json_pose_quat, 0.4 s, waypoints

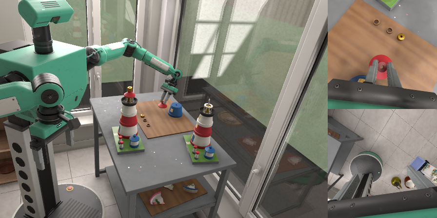R 413 -357 427, 0 0 -100, 0 -100 0, 110. L 388 664 123, -19 -46 -87, -93 37 1, 21. Base. Camera 875 -804 945, -27 83 -50, 93 36 11
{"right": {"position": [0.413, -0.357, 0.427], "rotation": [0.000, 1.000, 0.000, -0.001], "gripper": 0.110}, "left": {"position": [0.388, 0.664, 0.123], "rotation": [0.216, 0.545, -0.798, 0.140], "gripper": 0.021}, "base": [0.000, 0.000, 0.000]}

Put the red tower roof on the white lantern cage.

{"left": {"position": [0.483, 0.608, 0.209], "rotation": [0.179, 0.707, -0.657, 0.190], "gripper": 0.015}}
